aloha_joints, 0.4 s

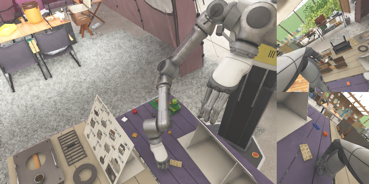R joints 34 28 -50 70 66 -42 -35, 647 -145 23, 1 1 -100, 47 88 1, 14, tips 15 28 134, 16 70 135, 7 47 73, -11 44 65. L joints 91 45 -59 110 67 -97 80, 659 46 623, 0 0 -100, -100 0 0, 104, tips 9 10 133, 25 -112 135, 7 -113 135, -11 -113 131. Torso joints 841. Base. Camera 1090 192 1057, -51 -54 -67, -68 73 -7
[1.592, 0.777, -1.035, 1.920, 1.162, -1.698, 1.402, 1.00, 0.009, 0.010, 0.133, 0.025, -0.112, 0.135, 0.007, -0.113, 0.135, -0.011, -0.113, 0.131, 0.590, 0.488, -0.877, 1.220, 1.158, -0.739, -0.613, 0.14, 0.015, 0.028, 0.134, 0.016, 0.070, 0.135, 0.007, 0.047, 0.073, -0.011, 0.044, 0.065, 0.841, 0.000, 0.000, 0.000]

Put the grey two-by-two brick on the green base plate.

[1.592, 0.777, -1.035, 1.921, 1.162, -1.699, 1.403, 1.00, 0.009, 0.010, 0.133, 0.025, -0.112, 0.135, 0.007, -0.113, 0.135, -0.011, -0.113, 0.131, 0.554, 0.565, -0.864, 1.355, 1.144, -0.777, -0.570, 0.00, 0.016, 0.046, 0.129, 0.019, 0.054, 0.130, 0.007, 0.047, 0.069, -0.011, 0.045, 0.061, 0.841, 0.000, 0.000, 0.000]
